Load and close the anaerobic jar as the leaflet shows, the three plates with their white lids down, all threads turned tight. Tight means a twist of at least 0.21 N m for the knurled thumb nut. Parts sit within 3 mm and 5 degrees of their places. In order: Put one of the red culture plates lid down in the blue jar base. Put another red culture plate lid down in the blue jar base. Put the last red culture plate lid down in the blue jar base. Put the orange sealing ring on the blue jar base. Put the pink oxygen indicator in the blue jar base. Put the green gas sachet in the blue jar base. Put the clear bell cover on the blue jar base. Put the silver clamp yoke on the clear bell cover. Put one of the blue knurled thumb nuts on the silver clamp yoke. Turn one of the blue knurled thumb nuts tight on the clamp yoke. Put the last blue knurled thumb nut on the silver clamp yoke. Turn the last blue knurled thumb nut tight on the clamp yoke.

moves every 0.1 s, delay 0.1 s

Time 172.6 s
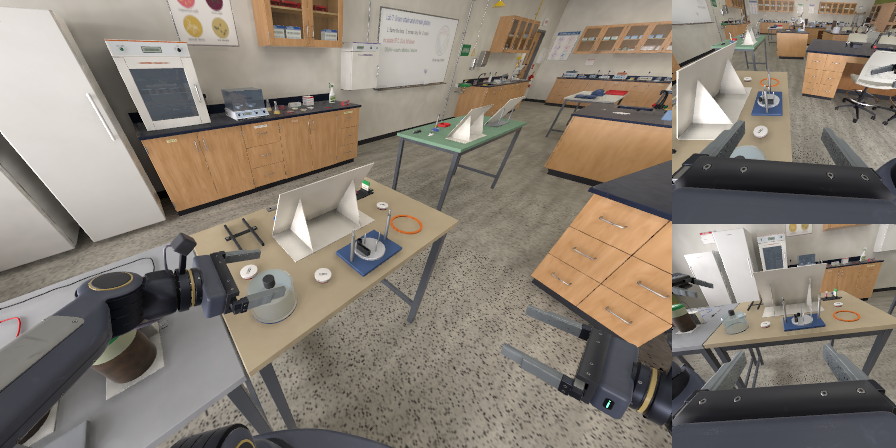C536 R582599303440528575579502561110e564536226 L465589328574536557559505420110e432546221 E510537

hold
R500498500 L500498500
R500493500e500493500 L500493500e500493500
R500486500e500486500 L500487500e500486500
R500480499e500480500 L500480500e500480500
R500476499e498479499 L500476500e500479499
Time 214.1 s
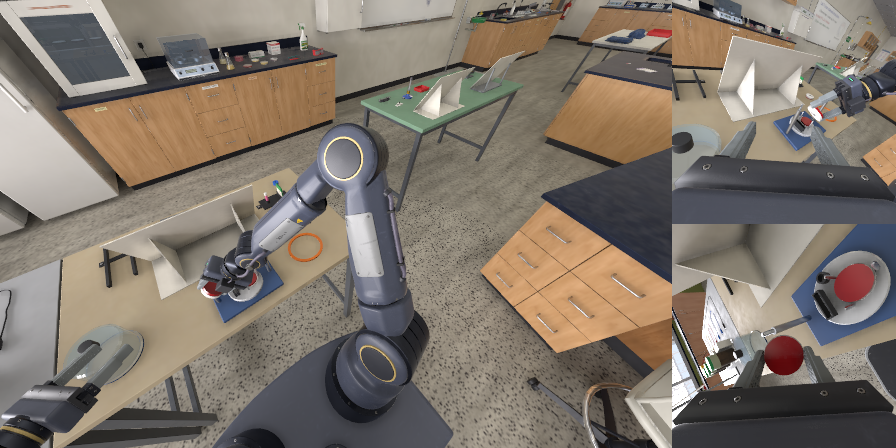C548 R413647320437577497577563507055e506547324 L380631278511536593598479497078e404542201 E463549

R517512531517502472500 L491502492484492513500
R517512532517502472500 L494501494489494508500
R515515529516502474500 L498500497495497504500
R514517525514502477500 L500500499
R510519517510501484500
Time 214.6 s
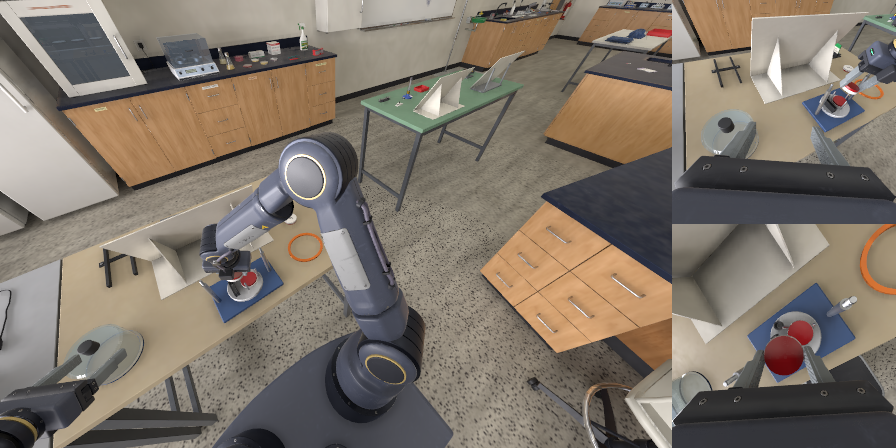C548 R422654336480595524597517515055e492547315 L376633275490557582599500512078e418536199 E463549

R506517509505500492500
R504513503502500497500
R502507501
hold
R501501499
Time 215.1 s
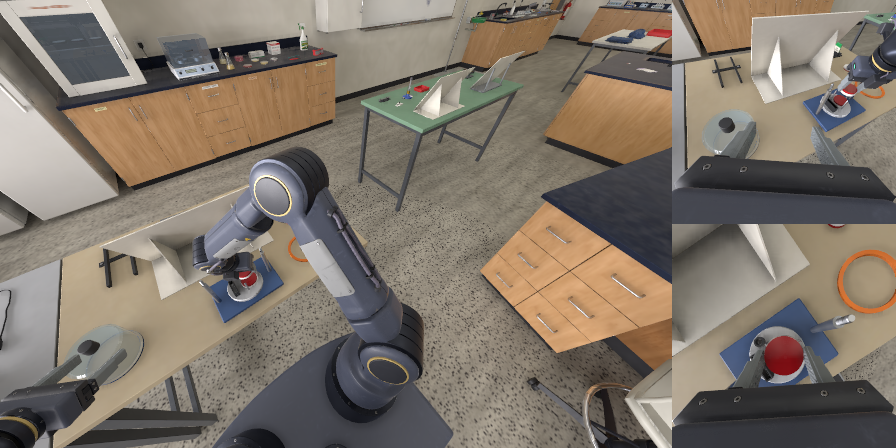C548 R424661341495594534599500514055e483551314 L376633275490557582599500512078e418536199 E463549

hold
hold
hold
R501500500
R501502500
R501504500
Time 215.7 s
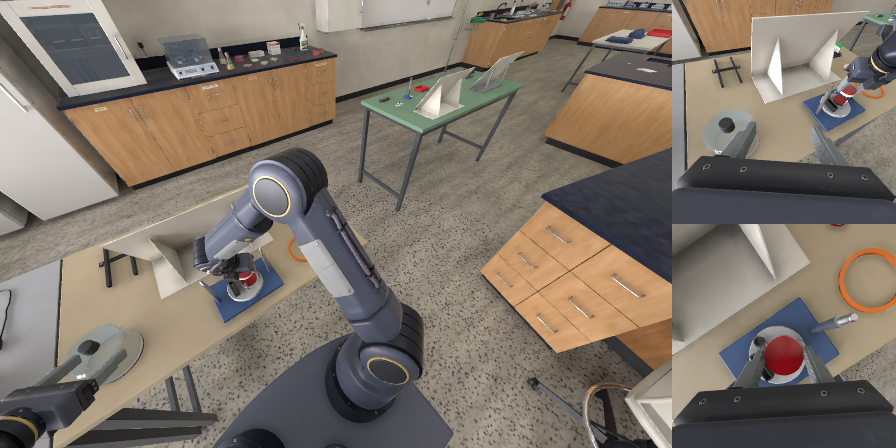C548 R424662341495594534599500515055e483552314 L376633275490557582599500512078e418536199 E463549

R501504499
R501503499
R501504499
R502505500
R502506500
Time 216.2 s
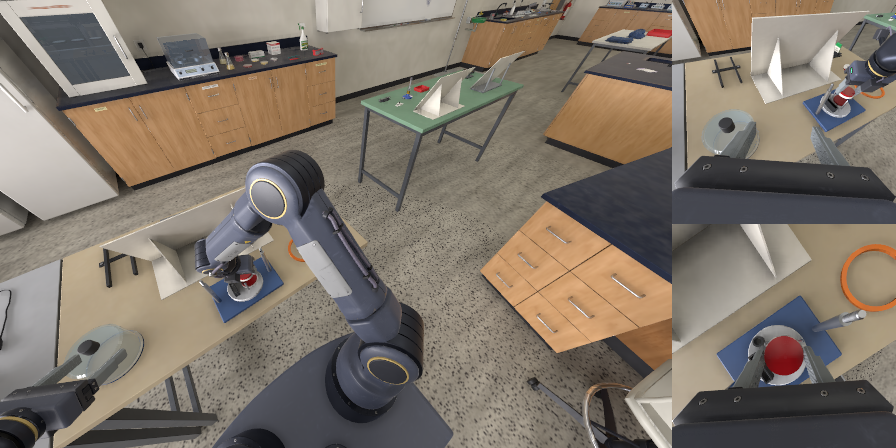C548 R424664341495594534599500514055e481553314 L376633275490557582599500512078e418536199 E463549

R501506500
R501505500
R501505500500500500500
R502505500
R501505500
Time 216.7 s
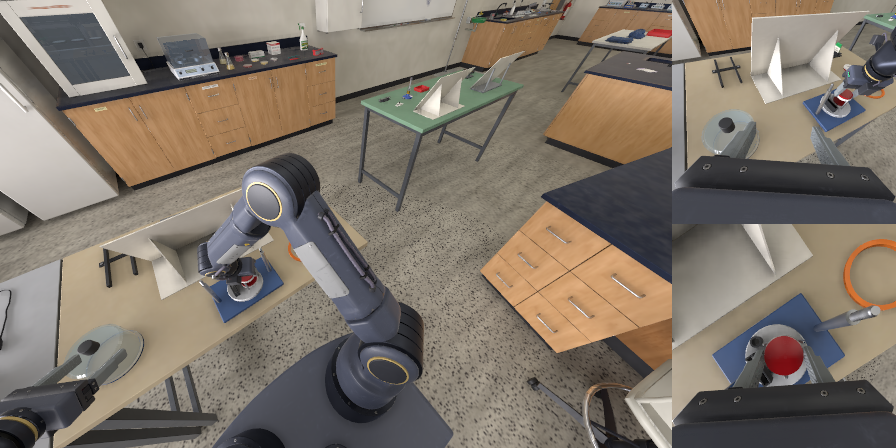C548 R424668341495594533599500515055e479554314 L376633275490557582599500512078e418536199 E463549

R501505500
R501506500
R501505500
R501505499
R501505499
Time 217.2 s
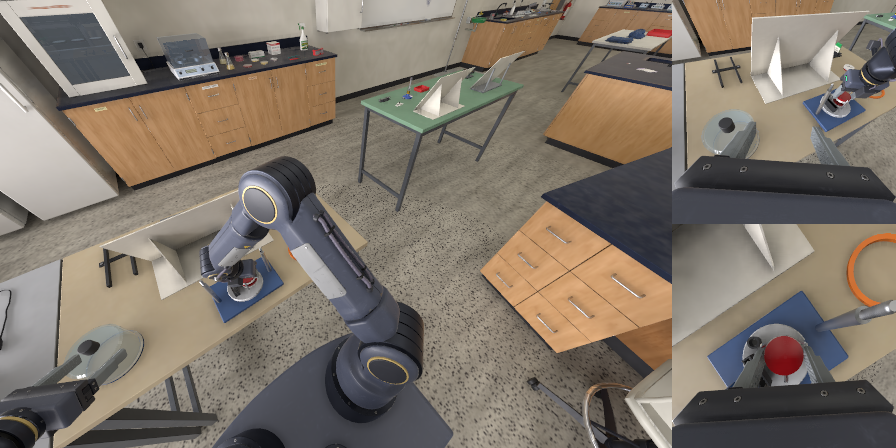C548 R424671341495594533599500515055e478556315 L376633275490557582599500512078e418536199 E463549

R501506499
R501505500
R501504500
hold
hold
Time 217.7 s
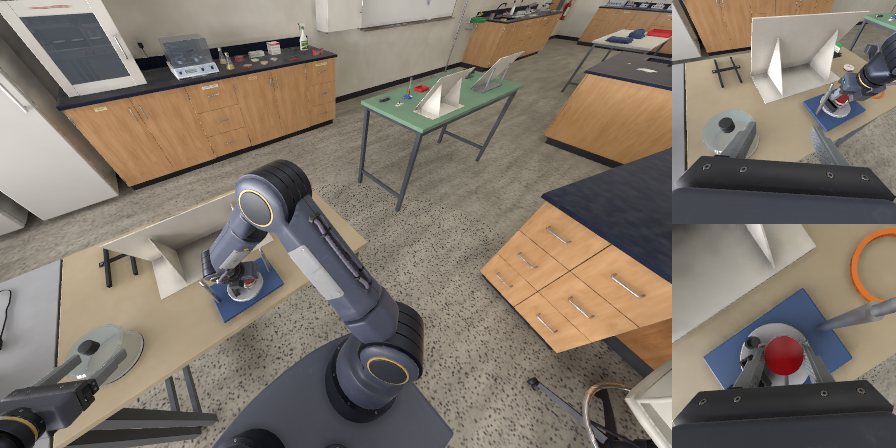C548 R424673341495594534599500515055e476557315 L376633275490557582599500512078e418536199 E463549

R501499500
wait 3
R501500499500500500510
R501500500500500500507
hold
hold
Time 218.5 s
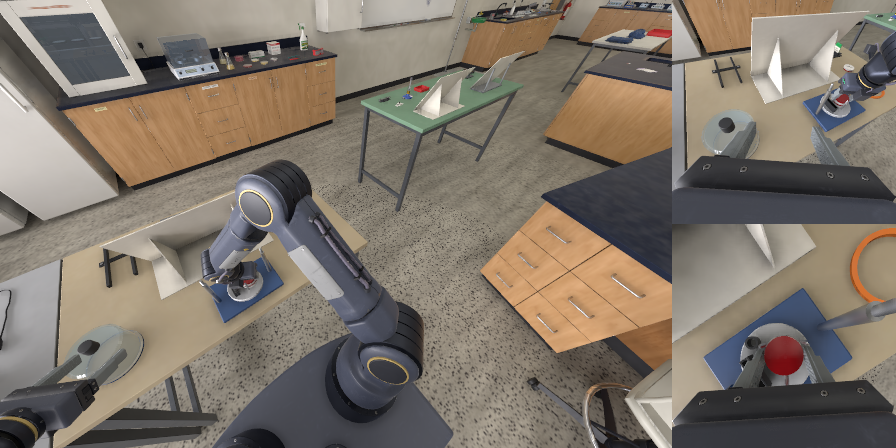C548 R424673341496594534599499515055e476557315 L376633275490557582599500512078e418536199 E463549

hold
hold
R502499499
hold
hold
R501499500
